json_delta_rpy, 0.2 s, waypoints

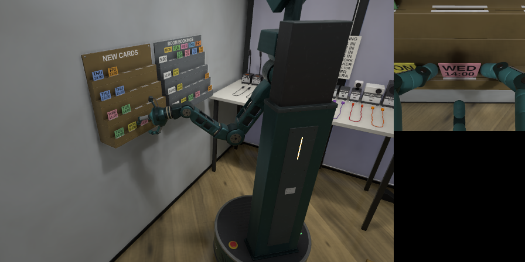R 245 581 844, 57 59 -57, 42 -81 -41, 68, tips 0 -42 152, 36 21 152, -37 21 153. Base. Camera -864 528 1367, 87 -16 -46, -19 -98 -1

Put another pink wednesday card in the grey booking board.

{"arm": {"position": {"x": -0.9, "y": -1.0, "z": -0.1}, "rotation": {"roll": 0.0, "pitch": 0.0, "yaw": -0.8}, "grip": 0.39, "thumb": {"thumb_x": 0.0, "thumb_y": 4.9, "thumb_z": 0.0}, "index": {"index_x": -4.6, "index_y": -3.0, "index_z": 0.0}, "middle": {"middle_x": 6.1, "middle_y": -3.6, "middle_z": -0.5}}}
